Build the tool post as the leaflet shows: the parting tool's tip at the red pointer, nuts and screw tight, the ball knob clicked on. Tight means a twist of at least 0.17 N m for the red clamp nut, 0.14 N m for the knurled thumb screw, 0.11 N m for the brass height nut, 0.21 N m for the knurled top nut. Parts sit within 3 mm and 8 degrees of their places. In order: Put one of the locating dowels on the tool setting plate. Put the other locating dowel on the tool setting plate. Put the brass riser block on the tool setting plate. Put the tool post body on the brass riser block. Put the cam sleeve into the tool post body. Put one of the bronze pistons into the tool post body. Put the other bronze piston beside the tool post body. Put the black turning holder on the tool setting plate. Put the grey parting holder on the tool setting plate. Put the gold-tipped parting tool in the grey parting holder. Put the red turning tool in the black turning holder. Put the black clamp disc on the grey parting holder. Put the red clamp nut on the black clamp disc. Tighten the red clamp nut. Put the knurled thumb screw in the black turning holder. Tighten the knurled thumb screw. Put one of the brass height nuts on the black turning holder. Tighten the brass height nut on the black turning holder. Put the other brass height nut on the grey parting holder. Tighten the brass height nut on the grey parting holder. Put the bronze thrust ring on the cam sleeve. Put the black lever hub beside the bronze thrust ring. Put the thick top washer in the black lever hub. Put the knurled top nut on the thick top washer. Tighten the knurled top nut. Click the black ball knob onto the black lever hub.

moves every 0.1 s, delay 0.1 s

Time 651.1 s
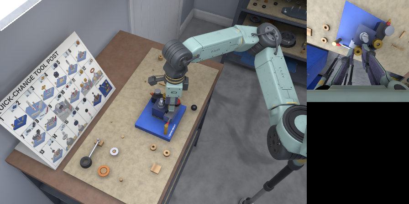C553 R518692395500600500505500600021e597650435

R500500501500545500500
R500500502500556500500
R500500502500557500500e504491497
R500500501500557500500e501497499
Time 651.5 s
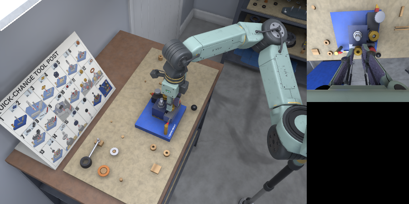C553 R518692395500600500566500575021e600643432

R500500501500557499500e500499500
R500500501500557500500e501500500
R501500501500557500500e501499499
R501500501500556500500e500501500
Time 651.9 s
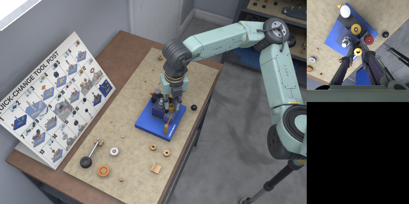C553 R518692396500600499600500500021e600642432

R501500501500555499500e501497499
R500500501500545499500
R501500501500534500510
R501500501500518500506e502495498
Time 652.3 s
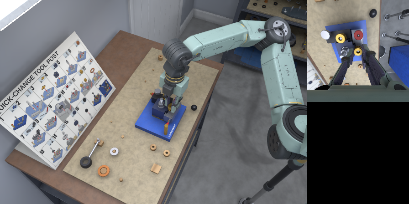C553 R518692396500600499578500438021e601640431

hold
hold
hold
hold
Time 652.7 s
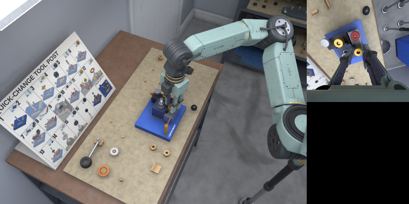C553 R518692396500600499568500426027e602639431

R500500500500477500500
R500500500500453500500
R499500500500445500500
R499500499500443500500e489525508
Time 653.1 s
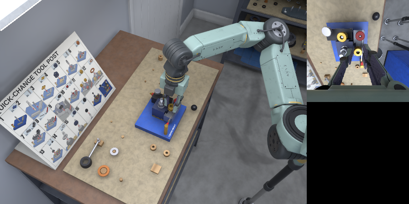C553 R518692396500600499593500464027e600643433

R500501500500445500500
R500501500500444500500e496508502
R500500500501444500500e498502500
R501499499501444500500e500497499
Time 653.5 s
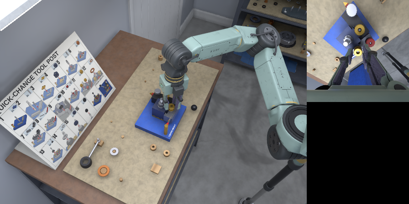C553 R518692396500600500589500546027e597651435

R500500499500445500500e501496499
R500500500500447500500e501498500
R501500500500456500500
R501500500500469500487
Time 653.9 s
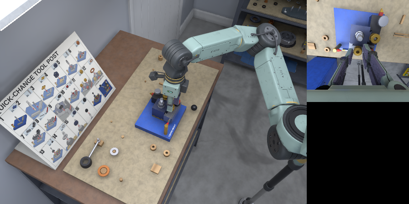C553 R518692396500600501527499596027e597650435

R500500500500484500500
R500500500500495500500
hold
R500500501
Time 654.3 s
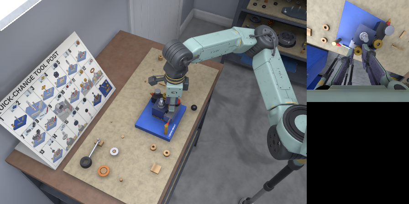C553 R518692395500600500505500600022e596653436

hold
hold
R500500501500500500490
R500500501500504500500
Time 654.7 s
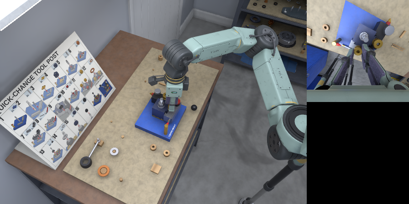C553 R518692395500600500506500600021e596653436

R500500501500524500500
R500500501500545500500
R500500501500555500500
R500500501500558500500
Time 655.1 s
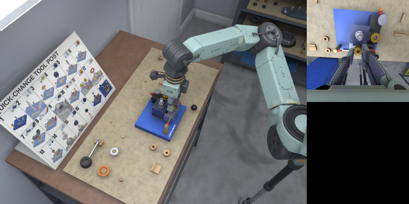C553 R518692395500600500548500588021e598649435

R500500502500558499500e504487495
R500500502500556499500e502494497
R500500502500557500500e501500500
R500500501501557500500e501499500
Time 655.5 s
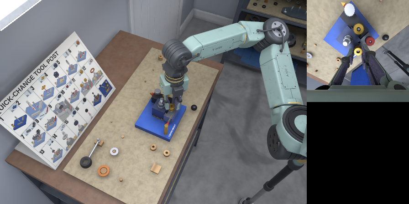C553 R518692396500600499598500522021e600643432

R500500501501558499500e500499500
R501500501500556500500
R501500501500545500500e506486494
R501500501500532499510
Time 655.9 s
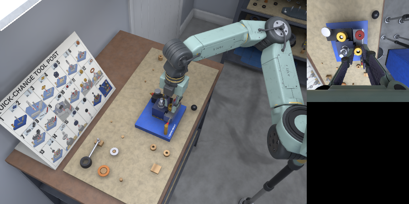C553 R518692396499600499582500443021e601641432

R501500501500518499506
hold
hold
R499500500500496500500
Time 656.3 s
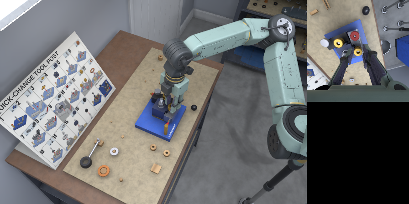C553 R518692396500600499568499426027e602638430

R499500500500476500500
R500500500500455500500
R500500500500446500500e491525510
R500501500500444500500
